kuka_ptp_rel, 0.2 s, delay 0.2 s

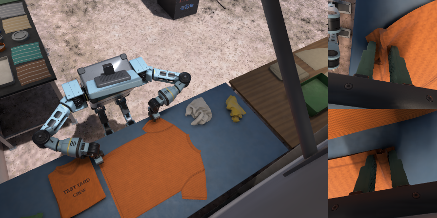R joints 117 58 -97 116 84 -82 -32, 460 -278 815, 0 0 -100, -100 0 0, 21. L joints 117 59 -100 141 78 -83 -6, 338 224 815, 0 0 -100, 100 1 0, 21. Torso joints 352. Base. Camera 1119 -246 2323, -46 33 -83, 51 86 6

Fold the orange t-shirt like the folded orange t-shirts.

R: PTP_REL {A1 0.00, A2 0.00, A3 0.00, A4 0.02, A5 -0.05, A6 0.02, A7 0.03}
R: GRIP(16.3)
L: PTP_REL {A1 -0.14, A2 -0.03, A3 -0.07, A4 -0.05, A5 -0.20, A6 0.07, A7 0.00}
L: GRIP(15.3)
